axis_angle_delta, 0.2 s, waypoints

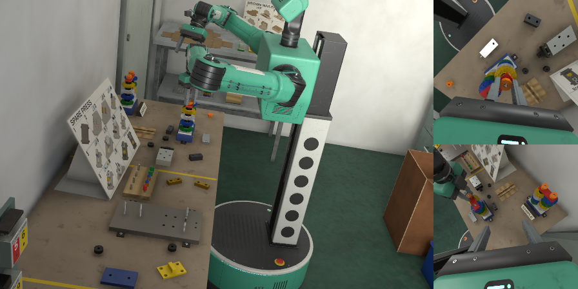R 473 -141 1102, 29 50 -82, 86 -51 0, 73. L 429 101 974, 0 0 -100, 81 59 0, 25. Base. Camera 488 2007 1771, -9 -89 -46, -99 3 15

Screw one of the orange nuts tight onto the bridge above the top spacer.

right position: 0.0 0.0 0.0
left position: 0.0 0.1 0.0; rotation: -0.34 -0.94 0.03 0.6; gripper: 4.2
base: 0.0 0.0 0.0
